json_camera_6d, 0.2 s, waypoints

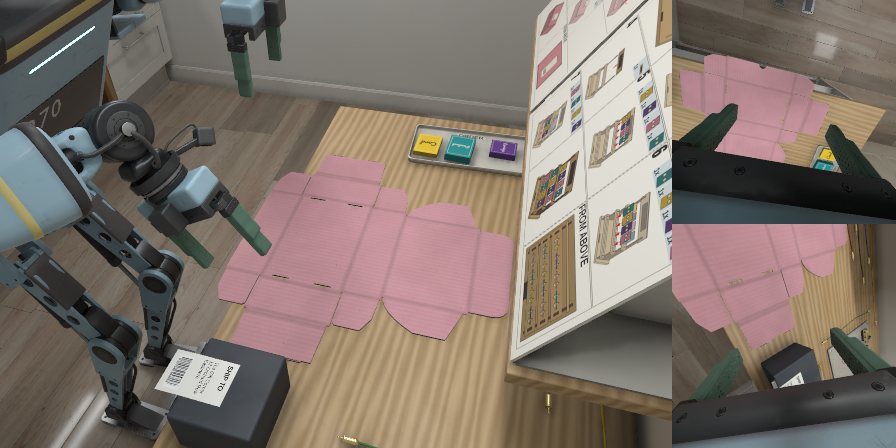R -141 37 733, 55 69 47, 76 -19 -62, 110. L -117 -241 849, 3 73 68, 27 -66 70, 110. Base. Camera 682, -3 -73 -69
{"right": {"position": [-0.141, 0.037, 0.733], "rotation": [0.344, -0.699, 0.627, 0.759, -0.185, -0.624], "gripper": 0.110}, "left": {"position": [-0.117, -0.241, 0.849], "rotation": [-0.961, -0.167, 0.219, 0.274, -0.662, 0.698], "gripper": 0.110}, "base": [0.000, 0.000, 0.000]}

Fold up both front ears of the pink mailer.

{"right": {"position": [-0.136, 0.029, 0.735], "rotation": [0.304, -0.679, 0.668, 0.763, -0.246, -0.597], "gripper": 0.110}, "left": {"position": [-0.117, -0.240, 0.848], "rotation": [-0.961, -0.167, 0.220, 0.275, -0.665, 0.695], "gripper": 0.110}, "base": [0.000, 0.000, 0.000]}
